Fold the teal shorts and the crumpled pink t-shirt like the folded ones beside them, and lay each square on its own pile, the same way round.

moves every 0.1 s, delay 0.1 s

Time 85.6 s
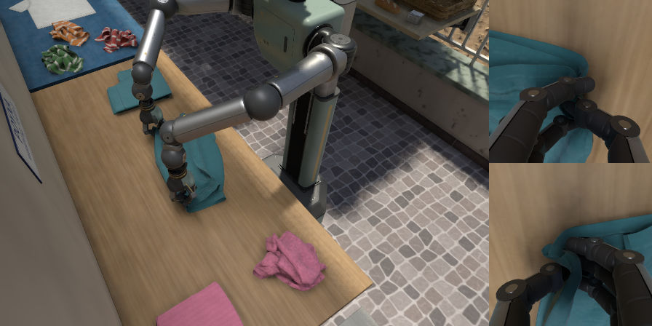C551 R403759506503600502583497556001t500495640i523504643m500514645r477506643e423650567 L443755420500600500417500444000t500501640i523514639m500485648r477510640e511652431

Rt500512494i500498499m500487496r500496499
Rt500509496i500499500m500489497r500498500
Rt500506498i500500501m500491498r500499500
Rt500504499i500502501m500492498r500500501
Rt500502500i500502501m500493499r500501501
Rt500500501i500503502m500494499r500502501
Rt500499501i500503502m500495499r500502501
Rt500498501m500496499r500503501
Rt500498501i500503501
Rt500497502m500497500
Ri500503501r500502501
Rt500497502m500498500
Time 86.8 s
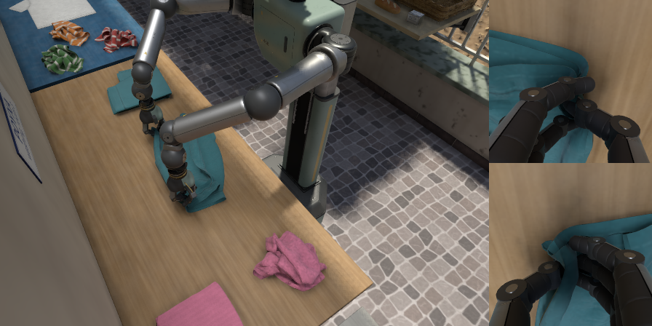C551 R403759506503600502583497556003t500491643i523508645m500512647r477509645e423650567 L443755420500600500417500444000t500501640i523514639m500485648r477510640e511652431

hold
Rt500513494i500503501m500485493r500502501
hold
Rm500485493
Rt500511494
hold
hold
Rm500485493
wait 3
R502497502 L502495501
R502491502 L503490502
R502486502 L504486502
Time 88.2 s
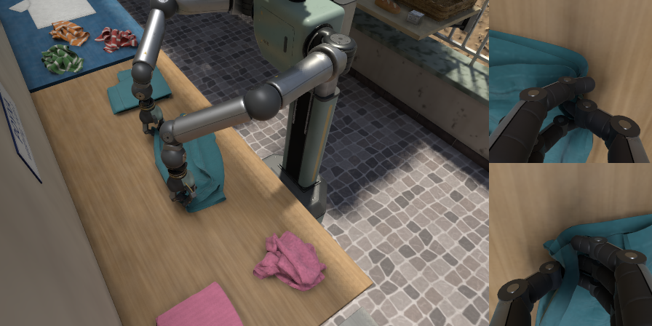C551 R403758506503600502583496556001t500493643i523510646m500512646r477510646e423649567 L443754420500600500417500444000t500501640i523514639m500485648r477510640e511652431

R502481501 L505484503
R502478501 L505481503
R502476501 L505480503
R502475501 L506480503
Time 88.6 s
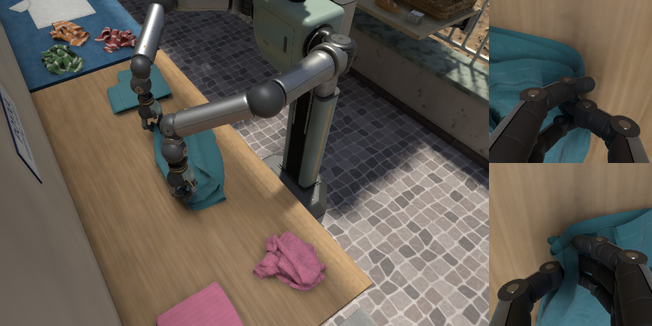C551 R403751507503600502583497556001t500493643i523511646m500512646r477511646e423645569 L445748421500600500417500444000t500501640i523514639m500485648r477510640e514648429

R502475502499500501500e502484503 L506480503
R503476502 L507480503
R503476502499500501500 L507480504
R503478502 L507482504t500481487
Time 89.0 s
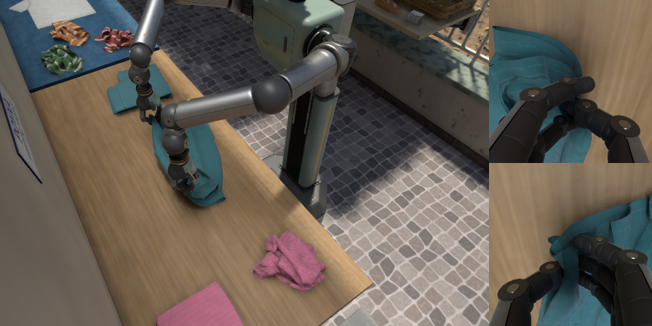C551 R404741507502600501583498556001t500493643i523511646m500512646r477511646e423638572 L447739422500600500417500444000t500501640i523514639m500485648r477510640e517642427

R502480502 L506484503
R502483501500500501500 L505486503
R502487501 L504489502e501493501
R501492501 L504494501e499495502
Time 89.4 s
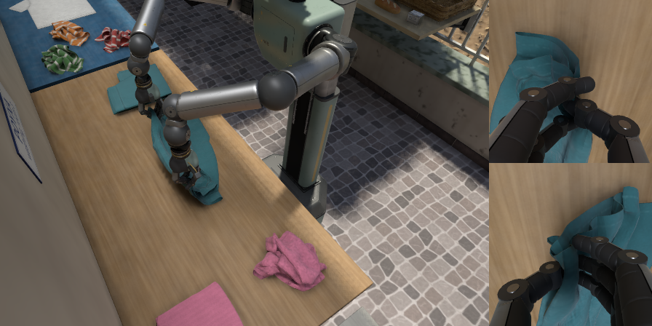C551 R405733508501600501583499556001t500493643i523511646m500512646r477511646e424633575 L449732423500600500417500444000t500501640i523514639m500485648r477510640e520638426

R501497501
hold
hold
L501499501
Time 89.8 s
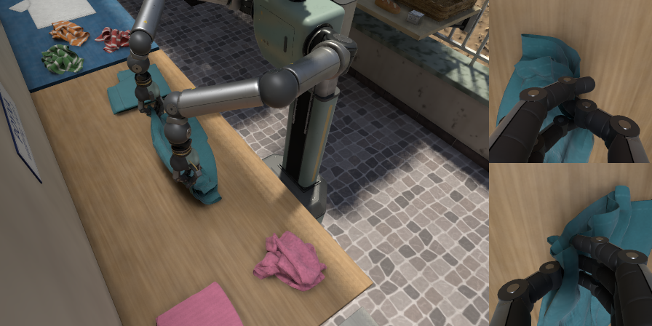C551 R405731508500600500583499556001t500493643i523511646m500512646r477511646e424632575 L450731423500600500417500444000t500501640i523514639m500485648r477510640e520636426

hold
hold
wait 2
R501492501 L501492500
R500485501 L501485500
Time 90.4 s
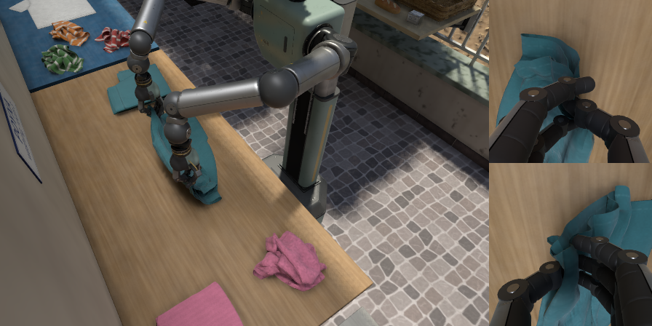C551 R405730508501600501583499556001t500493643i523511646m500512646r477511646e424632575 L449730423500600500417500444000t500501640i523514639m500485648r477510640e520636426

R500479500 L502479501
R499476499 L502477501e499485506
R498472499 L501473500e500480508
R497470499 L501471500e499481509
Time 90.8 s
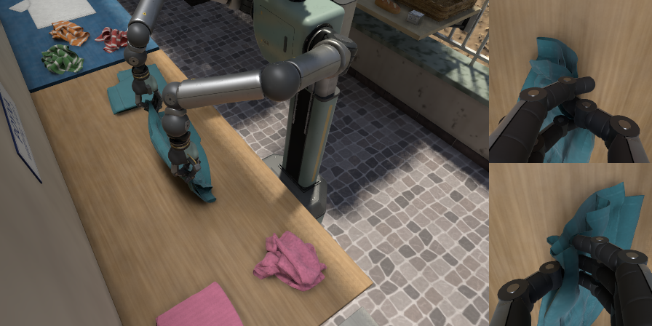C551 R404720507500600501583499556001t500493643i523511646m500512646r477511646e426627575 L449720423500600500417500444000t500500640i523514639m500485648r477510640e522629427

R496469498e508483495 L502469501r500504498e499481509
R496468497e511477493 L501467500e500478512
R495466497499500502500e511478494 L501466500499500501500e502479510
R494466497498500503500e509483498 L501466500498499503500e505482507
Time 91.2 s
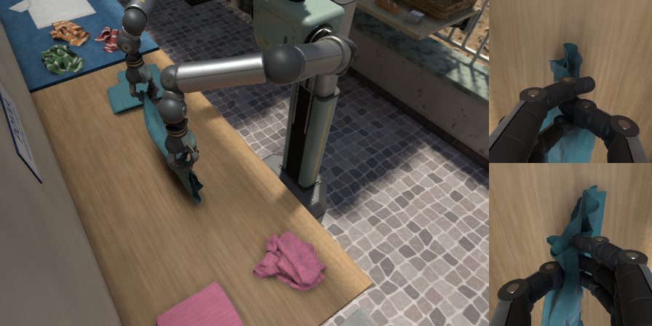C551 R402708506500600500583500556001t500493643i523511646m500512646r477511646e429620574 L449708423500600500417500444000t500500640i523514639m500485648r477511640e523622430

R494467497497500504500e508486499 L500467499497499504500
R493468496497500505500 L497468497496500505500
R492469495497500505500 L495469496497500505500
R492472495497500505500 L494472495497500504500
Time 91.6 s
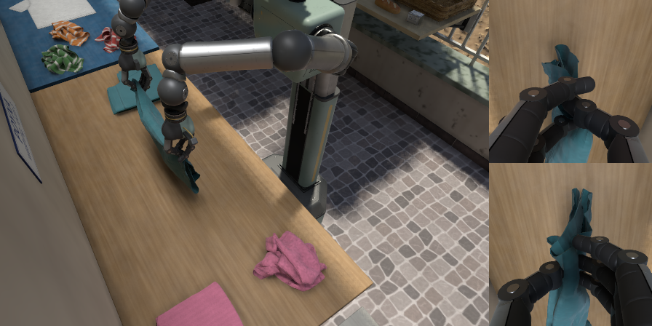C551 R398693504493600495583509556001t500493643i523511646m500512646r477511647e433611576 L448693422492600495418491444000t500500640i523514639m500485648r477511640e527612432

R492475495497500504500 L493474495497500504500
R492477495497501504500e508488495 L494477496497500504500
R493480496498501504500e510486494 L495480497498500504500e499490508
R496484498499500503500e508491494 L497484497498500503500e498489510
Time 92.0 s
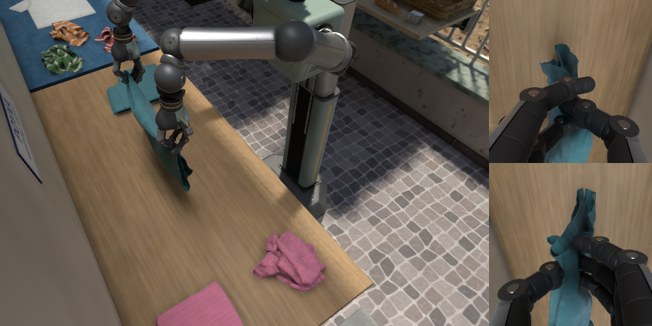C551 R394684501488599492582515555001t500493643i523511646m500512646r477511647e436608575 L445684420488599491418485445000t500500640i523514639m500485648r477511640e528609434

R498491499e503497495 L499490498e497494508
Re501500496
R500500501499500500500
hold
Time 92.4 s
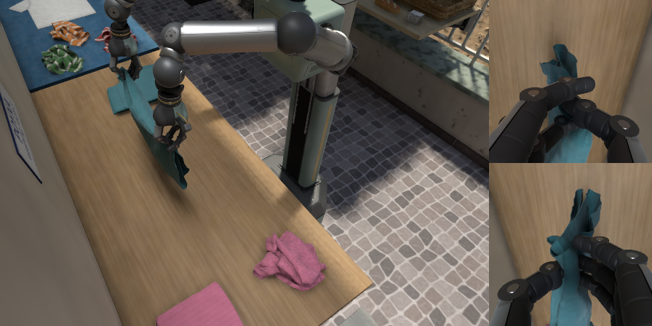C551 R393681500486599491582517555001t500493643i523511646m500512646r477511647e438605575 L444681419486598490419483445000t500500640i523514639m500485648r477511640e529606437

hold
R502498501
hold
R502498501
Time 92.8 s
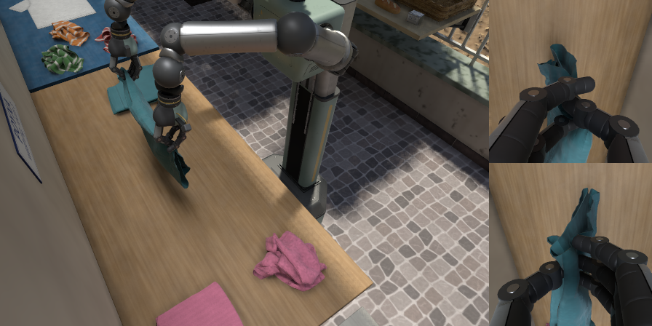C551 R393681501486599490582517555001t500493643i523511646m500512646r477511647e437605575 L444681419486598490419483445000t500500640i523514639m500485648r477511640e529606437

L502499501
hold
L502498501
hold
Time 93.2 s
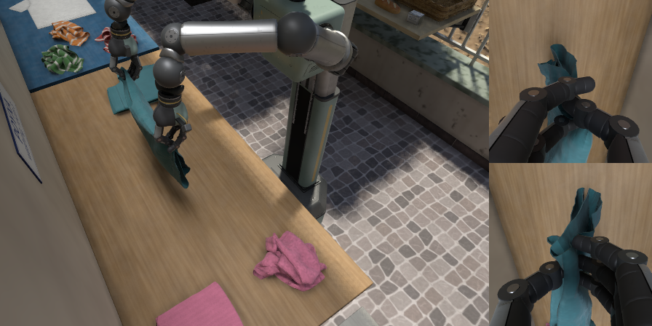C551 R393681500486599490582517555001t500493643i523511646m500512646r477511647e438605575 L444681419486598490419483445000t500500640i523514639m500485648r477511640e529606437

hold
hold
hold
hold
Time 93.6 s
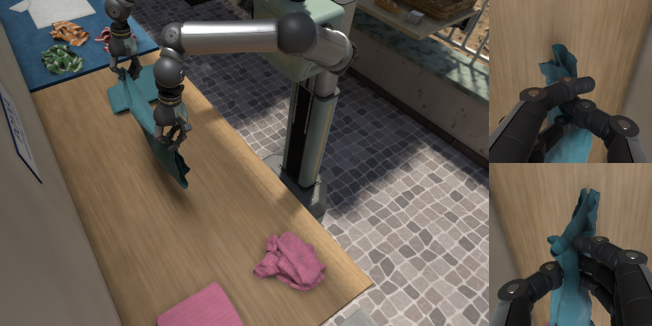C551 R393681501486599490582517555001t500493643i523511646m500512646r477511647e438605575 L444681419486598490419483445000t500500640i523514639m500485648r477511640e529606437

hold
hold
hold
hold
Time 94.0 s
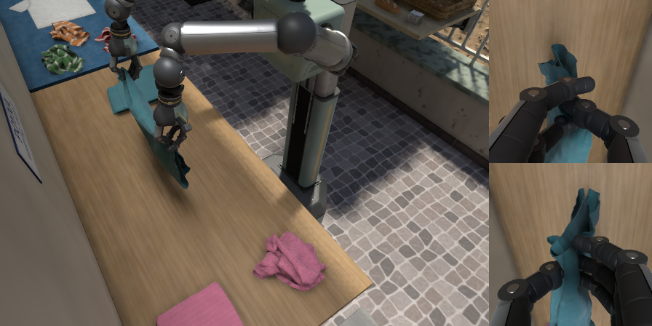C551 R393681501486599490582517555001t500493643i523511646m500512646r477511647e438605575 L444681419486598490419483445000t500500640i523514639m500485648r477511640e529606437

hold
hold
hold
hold
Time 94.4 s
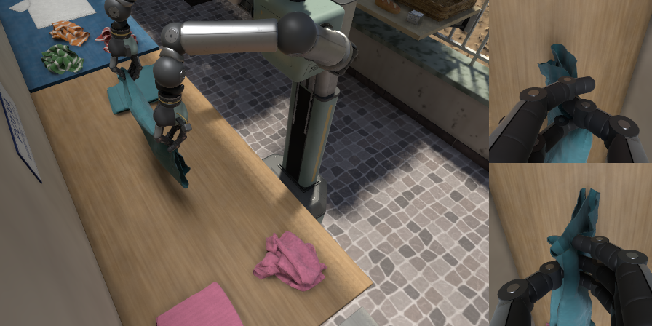C551 R393681501486599490582517555001t500493643i523511646m500512646r477511647e438605575 L444681419486598490419483445000t500500640i523514639m500485648r477511640e529606437

hold
hold
hold
hold
hold
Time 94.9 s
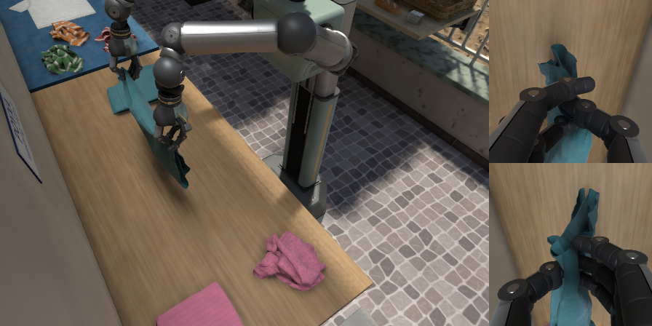C551 R393681501486599490582517555001t500493643i523511646m500512646r477511647e438605575 L444681419486598490419483445000t500500640i523514639m500485648r477511640e529606437

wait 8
R496499497499500502500 L496500497499500502500
R489501493498500504500 L490501493497500504500
R483502489496500506500 L485502489496500506500
R480503487495500507500 L481502487495500508500
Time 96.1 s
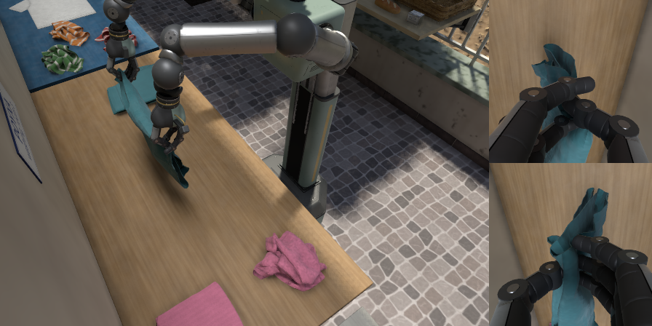C551 R390681498482598488581521554001t500493643i523511646m500512646r477511647e437605574 L441681417482598487419478445000t500500640i523514639m500485648r477511640e528606436

R477503485495500508500 L479502486495500509500
R475503484494500509500m500484492 L477503485494500509500
R472503482493500510500 L475504484494500510500
R471504482493500511500 L473504483493500510500
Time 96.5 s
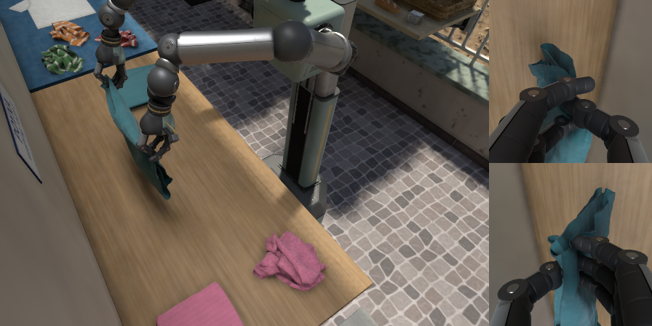C551 R377683489469593479577538552001t500493643i523511646m500512646r477511647e435610572 L429683409468592479423462448000t500500640i523514639m500485648r477512640e526611435

R471504481493500511500 L473503483493500510500
R471504481493500510500e492520489 L473504483493500511500t500482488e490520495
R472504482494500510500 L475503483494500511500
R474504483494500510500 L477504483494500510500m500525490
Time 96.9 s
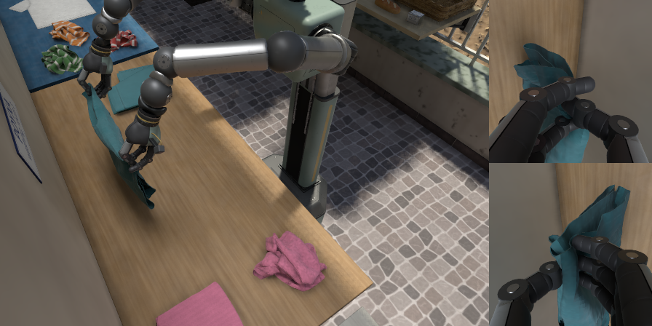C551 R365685482457586471571551548001t500493643i523511646m500512646r477511647e433615569 L417685401457585471429448452000t500499639i523514639m500485648r477512640e523615433

R477502484494500509500 L479502485494500509500
R479502487494501508500 L481502488495500508500i500501499
R482502490495500507500 L484501490496500507500r500502499
R486501492496500505500 L488502492496500505500
